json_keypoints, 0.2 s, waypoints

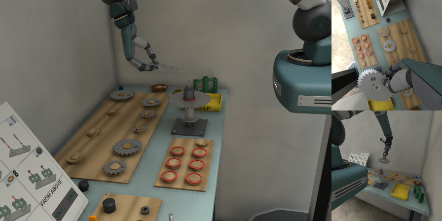R 504 22 235, -77 -30 -56, 44 37 -82, 0, tips 17 53 119, 24 63 126, 6 63 126. Base. Camera 248 951 533, 22 -87 -44, -97 -22 -5
{"arm": {"points": [596.5, 57.8, 302.0, 499.2, 18.0, 243.2, 508.1, 25.4, 226.9], "thumb": [17.0, 52.9, 119.1], "index": [23.7, 62.7, 125.7], "middle": [5.9, 63.2, 125.7]}, "base": [0.0, 0.0, 0.000]}

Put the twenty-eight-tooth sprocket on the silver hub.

{"arm": {"points": [577.4, 32.4, 287.8, 470.9, 9.8, 236.5, 480.1, 14.0, 219.3], "thumb": [20.9, 70.7, 108.2], "index": [22.0, 51.4, 122.4], "middle": [5.8, 55.6, 122.5]}}
